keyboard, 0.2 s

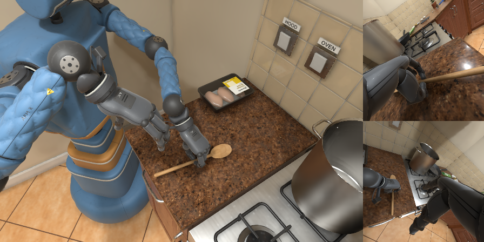R -94 463 356, 0 100 0, 97 0 -23, 96, tips 17 -13 122, 29 106 123, 6 107 125, -18 107 121. L 53 757 442, 6 99 -12, -73 13 67, 0, tips 16 -35 107, 25 -54 109, 6 -44 67, -13 -41 59. Camera 774, 0 77 64, 100 0 0

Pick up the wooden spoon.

L> r17 middle 0 0 -1
